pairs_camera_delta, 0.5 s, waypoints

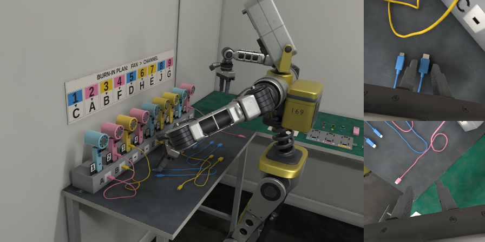R 234 -168 1922, -6 92 38, -46 -36 81, 42. L -100 203 1536, -53 81 25, -17 -39 90, 27. Base. Camera 808, 6 -92 -39

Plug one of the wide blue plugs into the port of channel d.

R: position x=+0 y=+0 z=+1 | L: position x=-2 y=+7 z=+3 rotation rx=+0.0 ry=-0.1 rz=+0.0 grip=-27 | base forward=+0 left=+0 turn_left=+0.0
